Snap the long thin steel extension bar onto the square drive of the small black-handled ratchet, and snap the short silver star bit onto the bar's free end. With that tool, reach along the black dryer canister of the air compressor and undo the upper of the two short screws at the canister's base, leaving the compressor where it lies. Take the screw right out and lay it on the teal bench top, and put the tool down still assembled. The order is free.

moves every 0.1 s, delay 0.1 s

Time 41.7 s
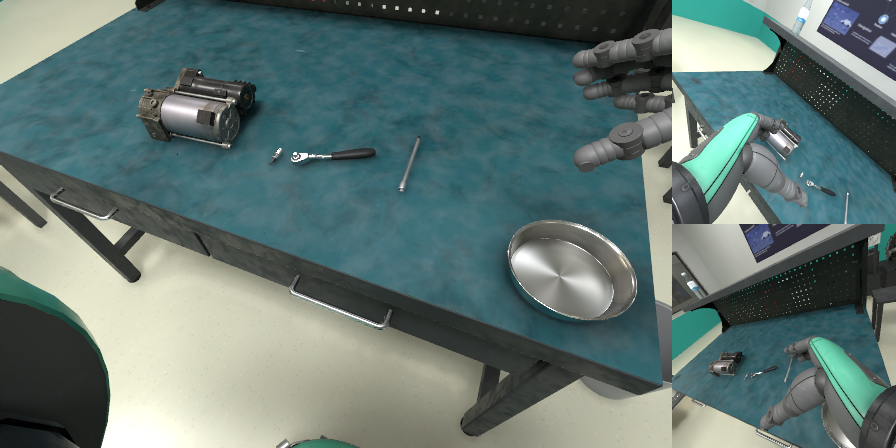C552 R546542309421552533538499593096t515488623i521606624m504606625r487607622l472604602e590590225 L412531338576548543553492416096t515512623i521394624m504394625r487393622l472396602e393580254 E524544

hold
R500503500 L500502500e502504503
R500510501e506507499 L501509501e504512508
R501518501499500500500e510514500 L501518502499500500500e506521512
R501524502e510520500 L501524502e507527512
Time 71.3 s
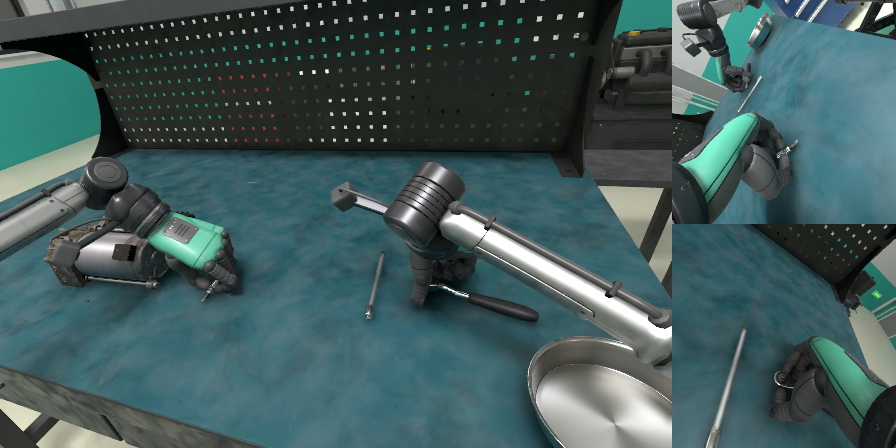C531 R526590351496600503555500583015t517521606i518558608m506544574r490540566l479539560e571561266 L443590358507598520405500533000t518464605i519444607m507457571r491460563l479461557e390547282 E519513

Rt500508498i501494496m500500498r500500498l500500498 Lm500500497r500500497l500500498
Rt501515496i502489493m500500497r500500497 Li502509495m500500497r500500497l500500498
Ri502488493m500500497l501500497 Lm500500497l500500498
Rt501512495i503486491m500500497r500500497l501501497 Lm500500497r499499497l500499498
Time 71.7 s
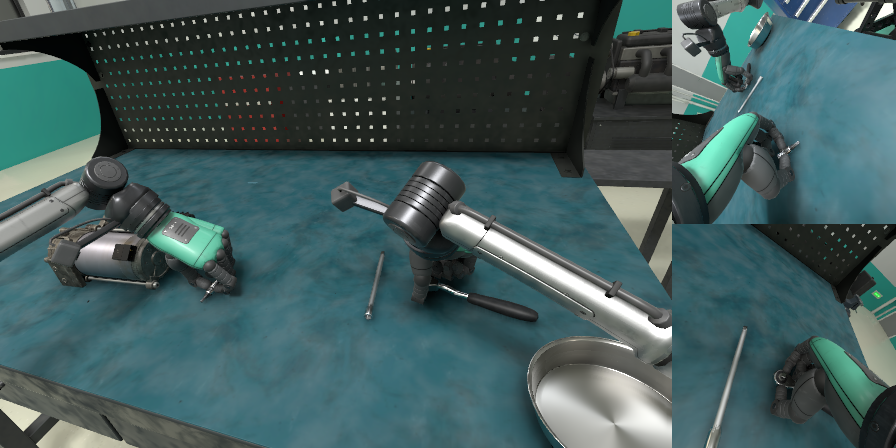C531 R526590351496600503555500583010t517526607i518559608m506544572r490540564l478539558e571561266 L443590358507598520405500533000t518465606i519444608m507457567r491460559l479460554e390547283 E519513

Rt501512493i503482487m500500497r500500497
Rt501514492i499480485m500500497l501501498 Lm500499498l500499498
Ri502479484m500500497r500500497l500500498 Lt500491496i501510494r500499499
Ri505479485m500500497l500500498 Lt501489495i502511493l500499499
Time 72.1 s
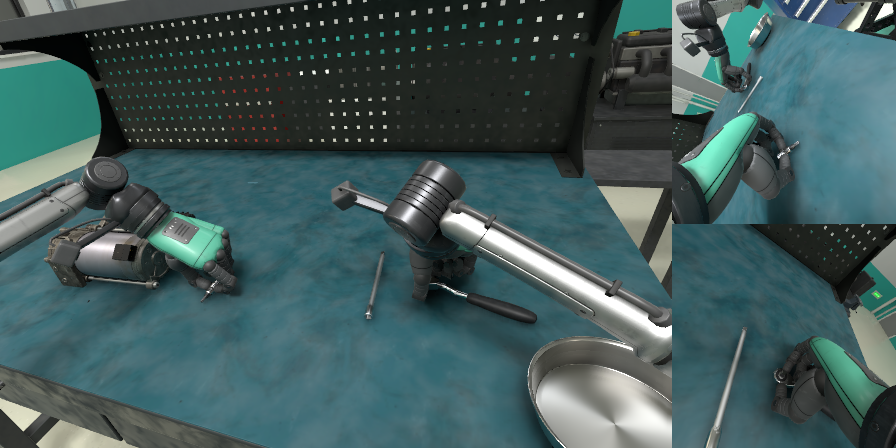C531 R526590351496600503555500583009t517528607i518560609m506544569r490540561l479540555e571561266 L443590358507598520405500533000t518465606i519444608m507456564r490459557l478459552e390547283 E519513

R500500499t501513492i505480486m500500497r500501497l500500498 L500499500t501492496i502509495m500499499r500498499
R501496498501500503500 L500496500
R503490497503499506500m500500497r500501498l500501498 L500491500
R506482496506498510500i505479484m500501498 L501484500
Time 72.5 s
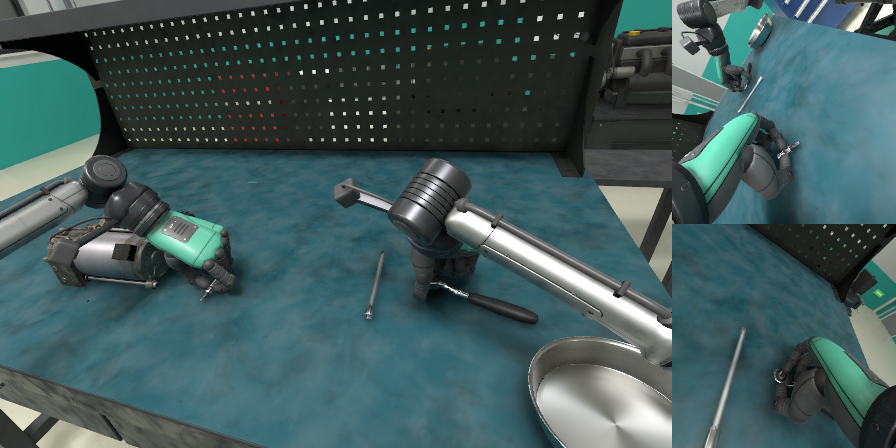C531 R526588350491599505555501584008t517528608i518560609m506544565r490541558l479540552e573561265 L443589358507598520405500533000t518465606i520444608m507455563r490457556l478458551e390547282 E519513

R507477495508498513500 L503481499500499500500
R508474495508498514500t500513491i505479485m500501499r499501499l500501499 L507482498500497500500
R509473495509497515500 L513485497500493500500
R509472495509497515500 L522491496500489500500
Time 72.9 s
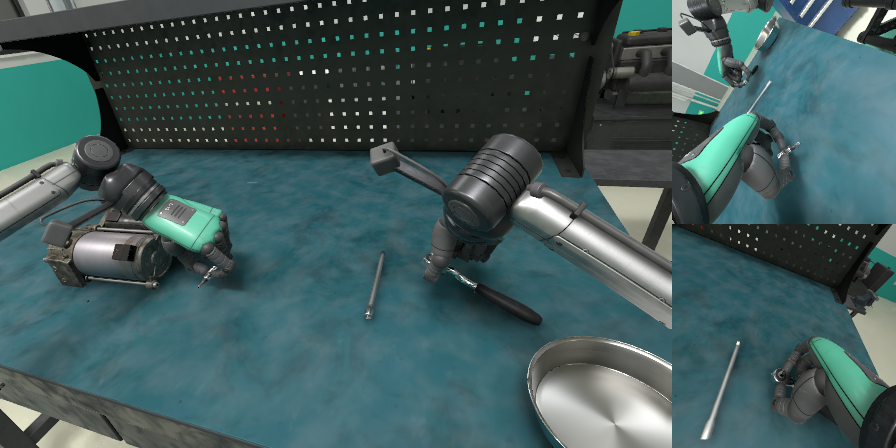C531 R529578349471594517551501586009t518528608i518560609m506545563r490542557l478542551e583565259 L446581358506598520404500527000t518465606i520444608m507455563r490457556l478458551e390545282 E519513

R509473494509497515500r500502499e520506485 L530495494500485500500
R508473495509497515500e518506484 L534498493500483500500
R509473495508497516500e516508485 L535499492500482500500t501490495i501510493
R510474494507497516500e514508485 L536499492500481499500t501488494i501512492
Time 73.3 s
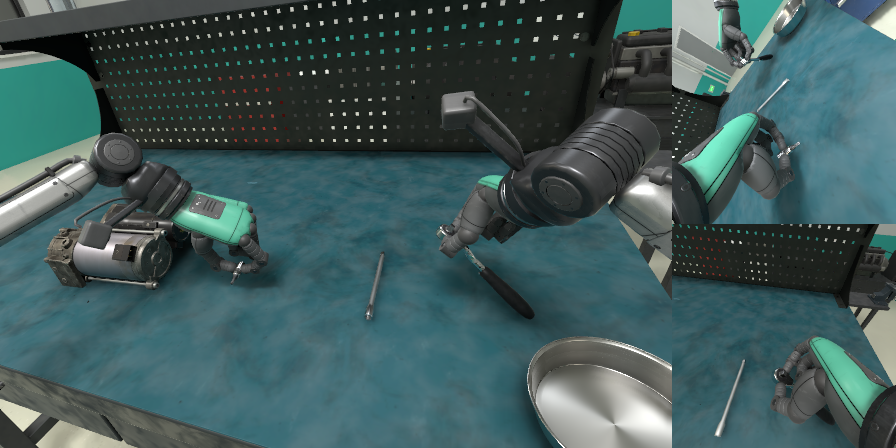C531 R532565347449582527547501588009t518529608i518560609m506545563r490543556l478542551e590568252 L460580355500598521400499503000t518465606i520444608m507455563r490457556l478458551e389545282 E519513

R513475493505496516500 L536500493499481499500t502486493i502514491
R517473492503495516500 L536498493500482500500t502488494i502512492
R521474491501494515500 L536500492500482500500t502491495i501510493
R523474492500494516500 L537500493500481499500t502492496i502509494
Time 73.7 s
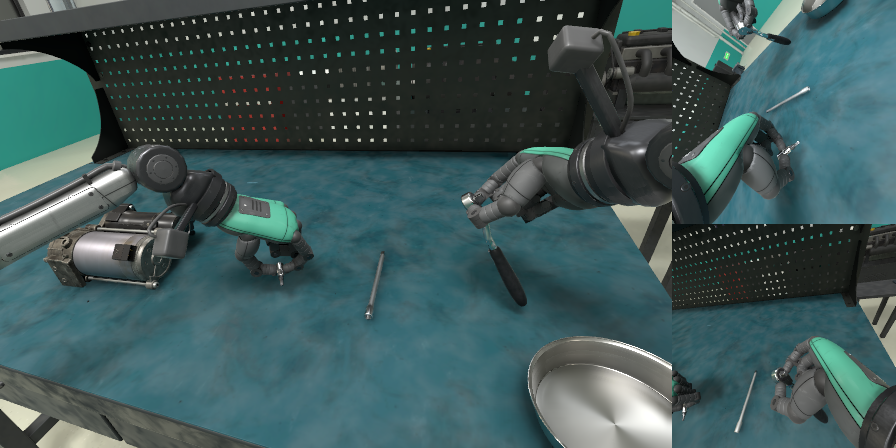C531 R537555344432568527542505591009t518529608i518560609m506545563r490543556l478542551e594570248 L474580352495598521402499479000t518465606i519444608m507455563r490457556l478458551e391545283 E519513

R523475492499494516500 L536499493500481499500e516500515
R522474491499493516500 L536499493499482500500e519499517
R522474491499493516500t498512491 L536499493499482500500t501490496i501510494
R523475491499493516500 L536500493500481500500t501492496i502508495
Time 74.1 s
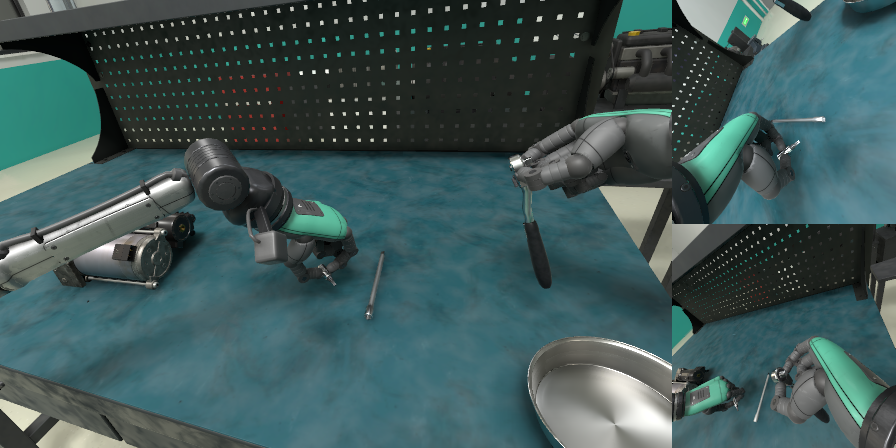C531 R546543340415549519530515594009t518529608i518560609m506545563r490543556l478542551e598571244 L489580350490598518412500453000t519465606i519444607m507455563r490457556l478458551e398546290 E519513

R523475491499494516500 L536500493500481500500t500492497
R522475491499494516500 L536500493500481500500i500509495
R521475491499493516500 L535500493500481500500
R521475491499493516500 L536499493500482500500
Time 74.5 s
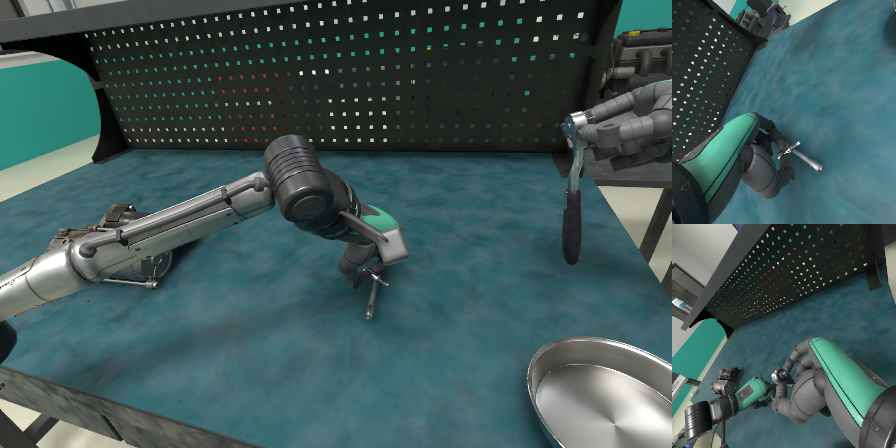C531 R555532336404527510516522596008t517529608i518560609m506545563r490543556l478542551e599571243 L505580347485598515429500430000t518465606i519444608m507455563r490457556l478458551e411547299 E519513

R521475492499493515500 L534501493500483500500t501492496e542497515
R520476492500494515500 L530504494500484500500
R516480493499495513500 L523508496500488500500
R511485495499496509500 L514514497500493500500
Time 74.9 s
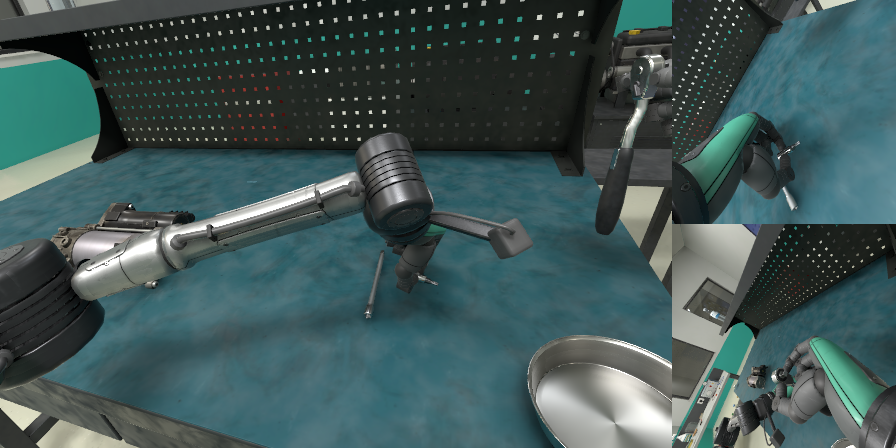C531 R564520332400504501502525597008t516529608i518560609m506545563r490543556l478542551e598569244 L518581344483598511449500414001t518465606i519444608m507455563r490457556l478458551e429547305 E519513

R507490496500497506500 L506518498500496500500
L501517499
L500513499
L500508499
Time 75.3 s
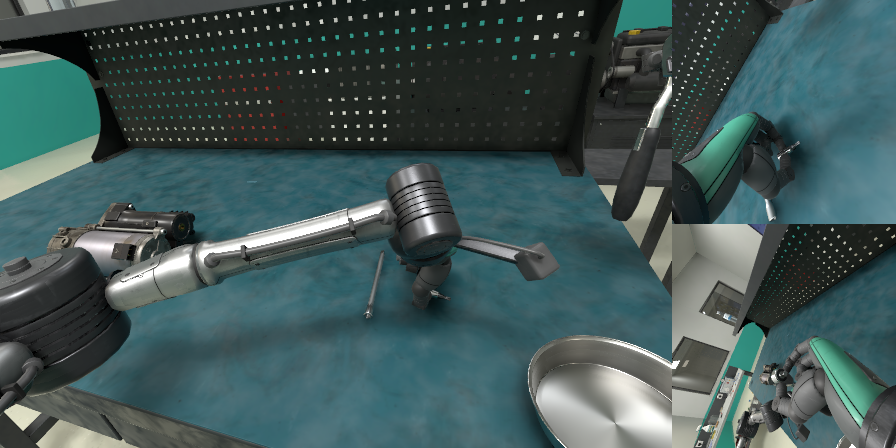C531 R567517331400497497496526597008t516529608i518560609m506545563r490543556l478542551e598568245 L521589343482598510453500412001t518465606i519444608m507455563r490457556l478458551e434550305 E519513

L500503500t500495498i501505497
Lt500499500i500501500
Lt500501500i500499500
Lt501502500i500498500
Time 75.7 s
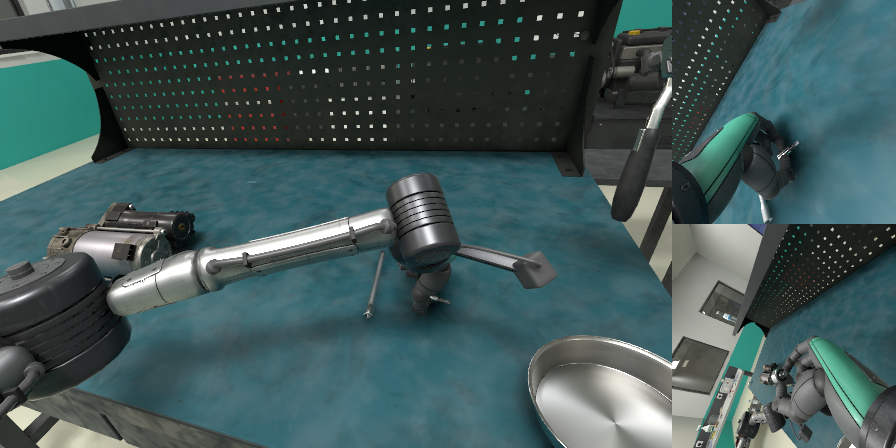C531 R567517331400497497496525597008t516529608i518560609m506545563r490543556l478542551e598568245 L521590343482598510453500412002t518466606i518444608m507455563r490457556l478458551e434551305 E519513

Lt501502500i500498500
Lt500503500i499497500
Lt500508501i499490500m500501503r500501502l500501502
Lt499507502i498489500m500501506r500501504l501502503
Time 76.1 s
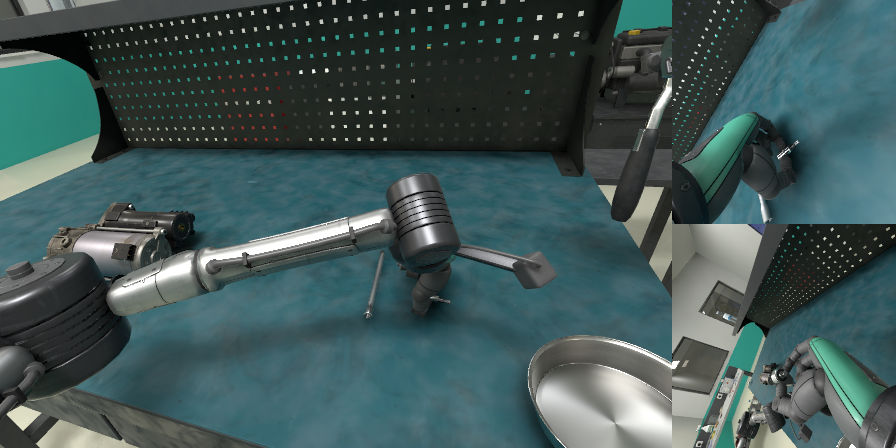C531 R567517331400497497496526597008t516529608i518560609m506545563r490543556l478542551e598568245 L521590343482598510453500412005t518469606i518441608m507455563r490457556l478458551e434551305 E519513

Lt500503500i499490500r500503505l501502506
Lt499499499i499494500m500500506r500501506l500500504
Lm500500507r500501507l500501505
Lt500496498i501504499m500501504r500500504
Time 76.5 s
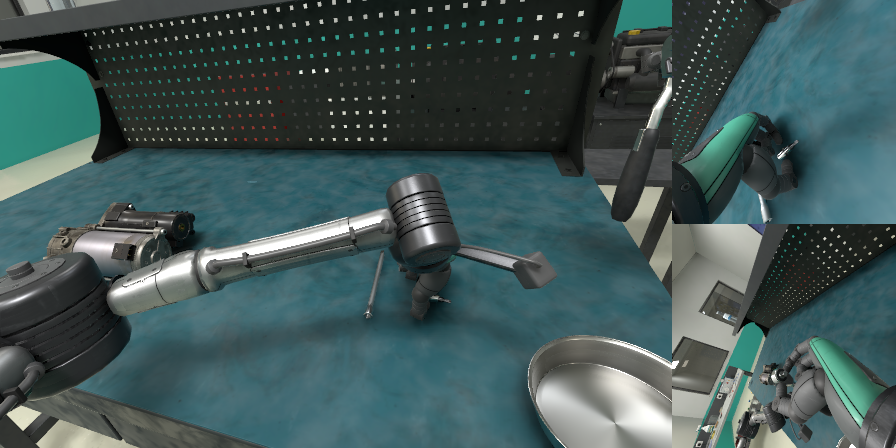C531 R567517331400497497496526597008t516529608i518560609m506545563r490543556l478542551e598568245 L521590343482598510453500412015t518473606i517430607m507456570r490460562l478460556e434551305 E519513

Lt501492497i502510497m500500499r500500499l501501500
Lt501487495i502515494m500500497l501500497
Lt501488496i502512495m500500497r500500497
Lt499506503i499495503m500500502r500500502l500500502
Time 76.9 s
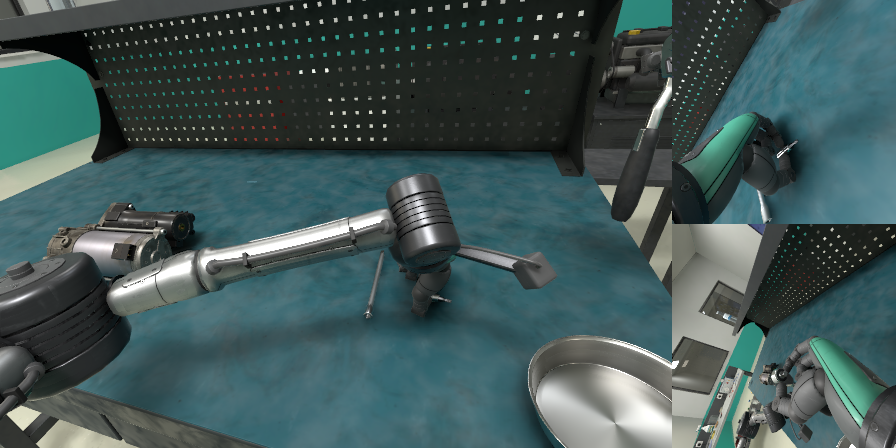C531 R567517331400497497496526597008t516529608i518560609m506545563r490543556l478542551e598568245 L521590343482598510453500412002t518465603i519440604m507456571r490460563l479461557e434551305 E519513

Lt499509503i498493504m500501503r500500502
L499500499t499511503i498491505
Lt500505501i499497501m499500502r500500502
Lt501500500
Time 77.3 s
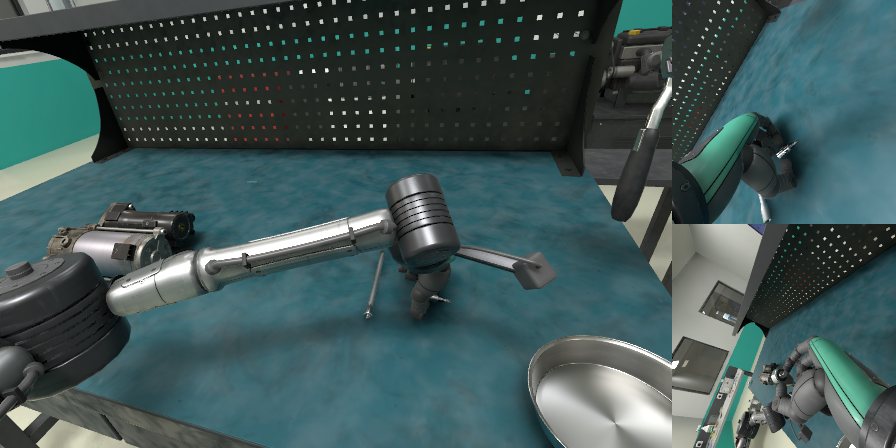C531 R567517331400497497496525597008t516529608i518560609m506545563r490543556l478542551e598568245 L521590343482598510453500412014t517474607i517433608m507457573r490460565l479461559e434551305 E519513

Lt500498500
hold
Rt499512491i505480486 L500499500
L500495500
L500490499
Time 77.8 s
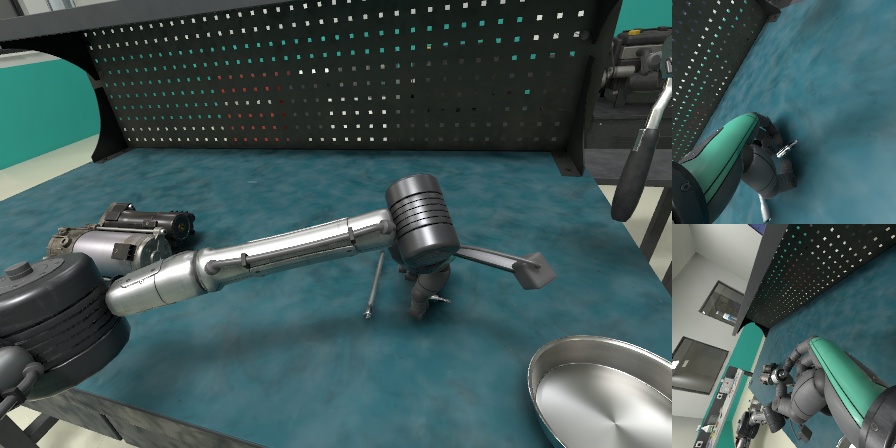C531 R567517331400497497496526597008t516529608i518560609m506545563r490543556l478542551e598568245 L521590343482598510453500412012t517472607i517434607m506457574r490460566l479461559e434551305 E519513

L500482499
L499475500
L497472501499500497500e495488500
L494473501497499493500e488491499
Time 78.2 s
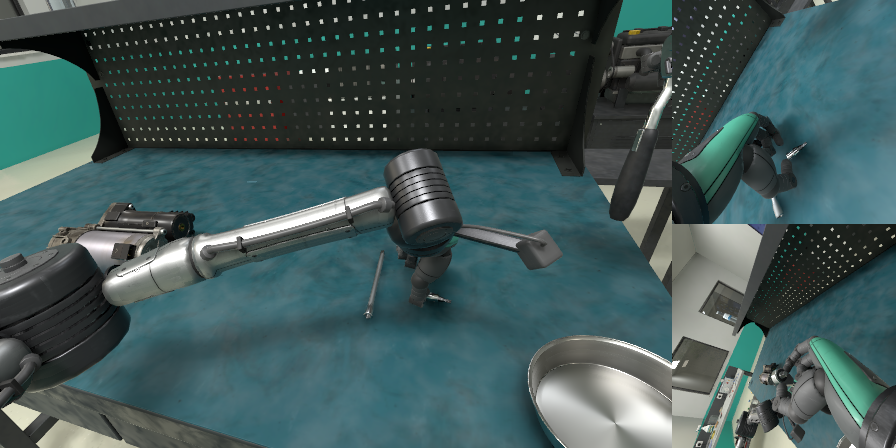C531 R567517331400497497496526597008t516529608i518560609m506545563r490543556l478542551e598568245 L521583343482598510453500412012t517472607i517433608m506457574r490460566l479461559e434548305 E519513

L491477502496498488500e481497497
L488483503494497485500
L486483504494497483500
L485483504494497483500
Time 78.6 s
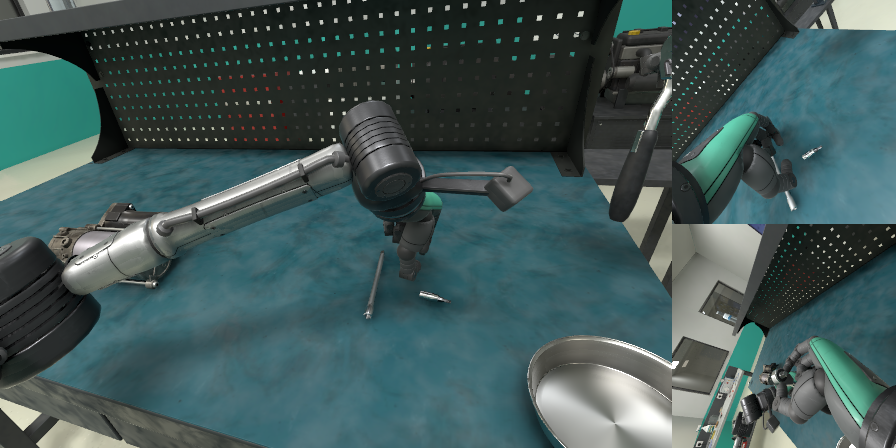C531 R567517331400497497496526597008t516529608i518560609m506545563r490543556l478542551e598568245 L518573344498600503456502410012t517472607i517433608m506457574r490460566l479461559e426547304 E519513

L486484504494498483500
L486484504494498482500
R499499500 L486485503493497482500
R497499501 L486485503493497483500
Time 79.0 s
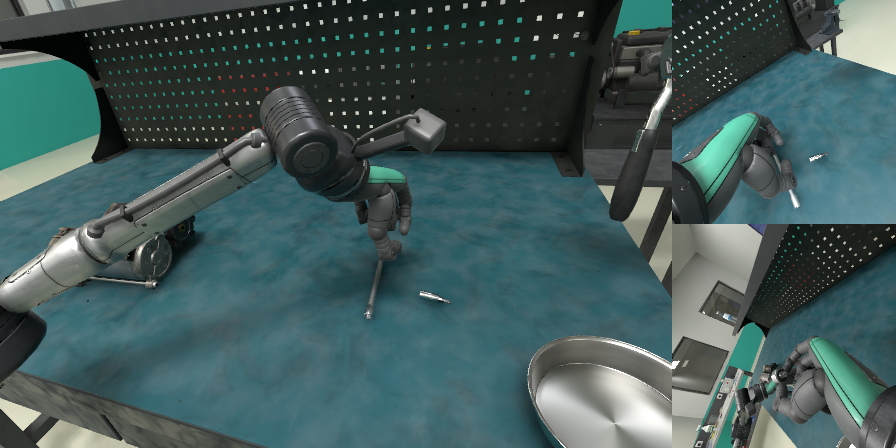C531 R567517331400497497496526597008t516529608i518560609m506545563r490543556l478542551e598568245 L513566345524597495460505409012t517472607i517433608m506457574r490460566l479461559e414549300 E519513

R491497503 L486485503494497483500
R485496505 L486485504494497482500e477501485
R477494508 L486485504494497482500
R471492511 L486485504494497482500
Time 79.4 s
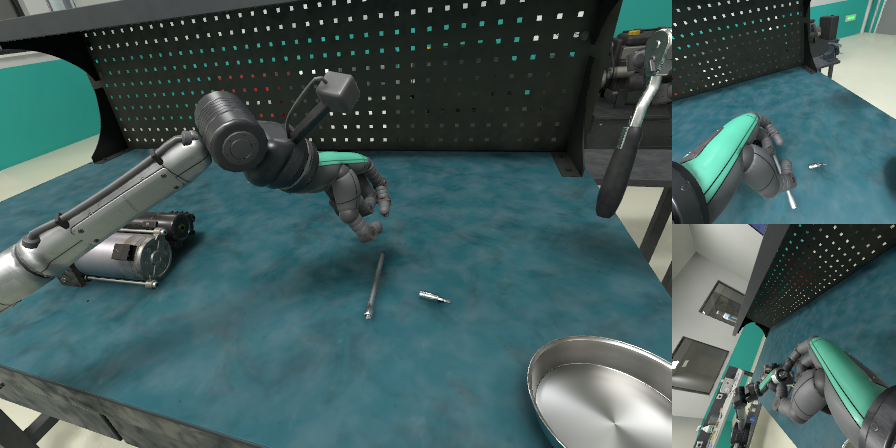C531 R563517332400497497496526597008t516529608i518560609m506545563r490543556l478542551e597568247 L508560347549586487465506406012t517472607i517433608m506457574r490460566l479461559e404551294 E519513

R468492512 L486487503493497483500
R467491512 L486487503493497483500
R467492512 L487486503494497483500
R468491512 L487486503494498483500
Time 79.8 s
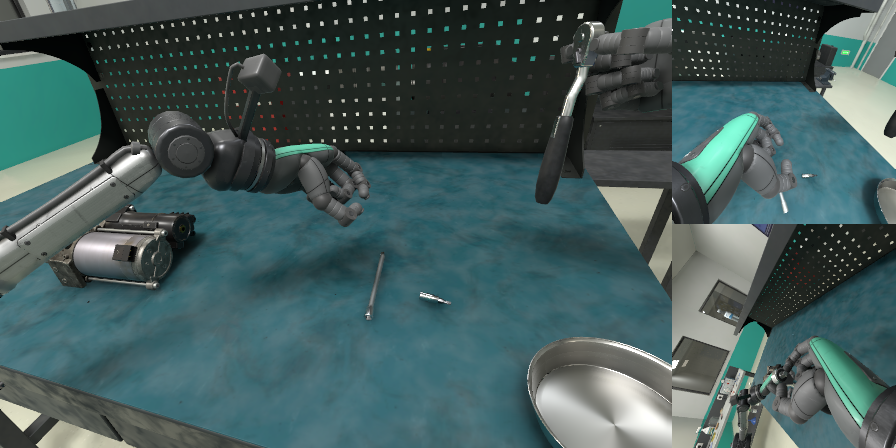C531 R550514338400497497496525597008t516529608i518560609m506545563r490543556l478542551e592567252 L503553348570569482471505404012t517472607i517433608m506457574r490460566l479461559e396552287 E519513

R468491512 L489486503494498482500
R468492512 L492487502494497482500
R469492511 L499487501494497483500
R471492511 L508486500494497483500
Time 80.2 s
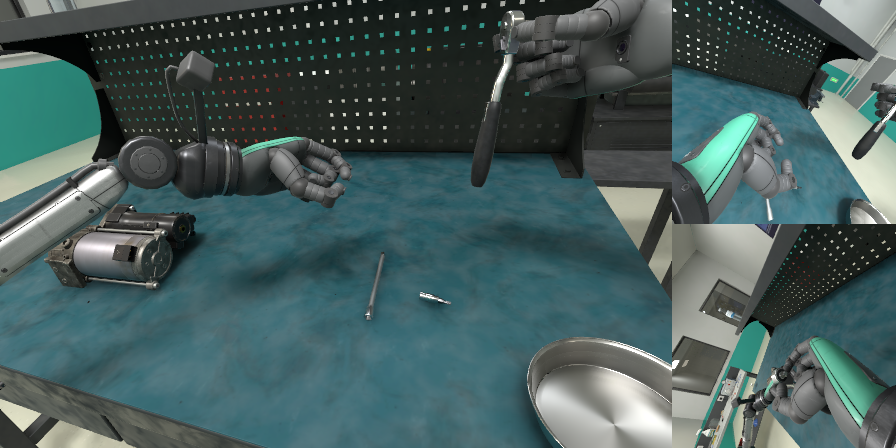C531 R536510343400497497496525597008t516529608i518560609m506545563r490543556l478542551e586564257 L499547349586547480476503403012t517472607i517433608m506457574r490460566l479461559e391553282 E519513

R477494508e494492507 L515486499494497482500e503505502
R484495505e500493503 L520486498494497482500
R493497503e501496501 L522486497494498483500
L522486497494497483500
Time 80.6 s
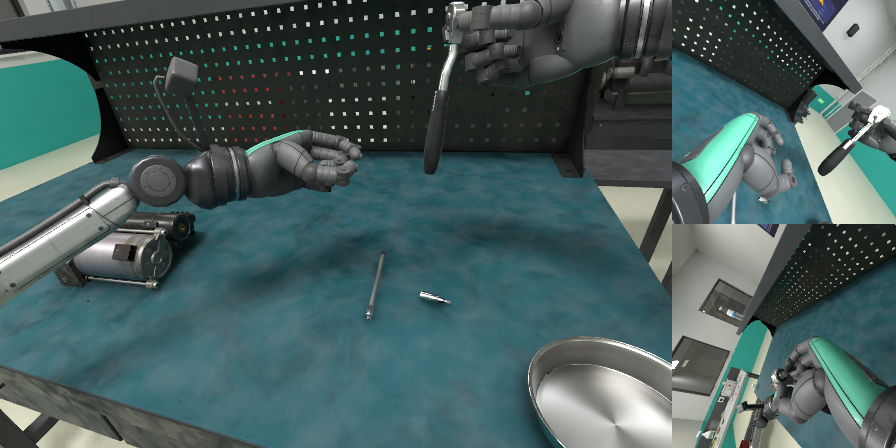C531 R525508347400497497497525597008t516529608i518560609m506545563r490543556l478542551e583560261 L505539349596520481481500402012t517472607i517433608m506457574r490460566l479461559e392555282 E519513

L522487498494497483500
L520487498494498484500
R500500499 L516491498495498488500
L511493498497499492500
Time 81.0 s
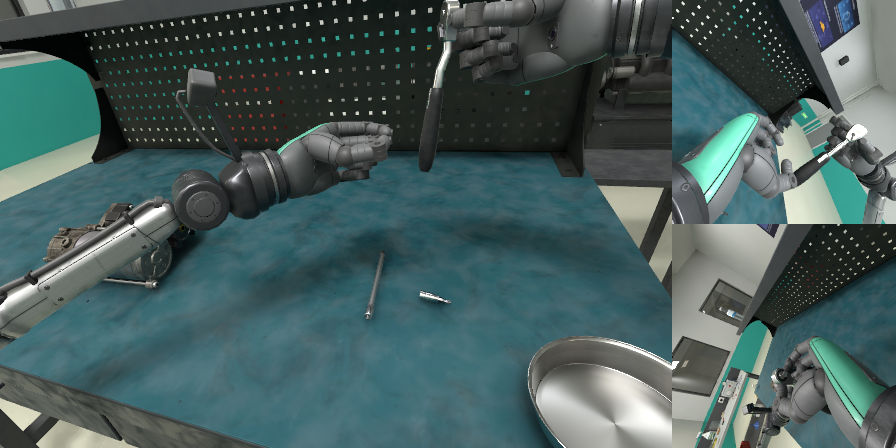C531 R525507347400497497497525597008t516529608i518560609m506545563r490543556l478542551e583560261 L516532348598492484484494402012t517472607i517433608m506457574r490460566l479461559e398561286 E519513

L505495499499499495500
hold
hold
hold
